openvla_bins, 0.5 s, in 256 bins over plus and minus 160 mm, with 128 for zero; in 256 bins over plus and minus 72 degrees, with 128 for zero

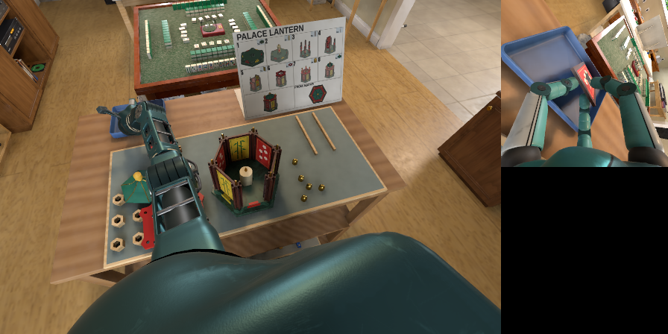R -411 -193 837, -33 -40 85, 79 -61 3, 24, tips 0 -20 153, 17 10 152, -18 10 152. Base. Head -37 57. Camera 667, 0 -54 -84

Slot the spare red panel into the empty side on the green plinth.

128 130 122 128 128 128 38 128 128 128 128 128 128 129 127 128 128 128 128 128 128
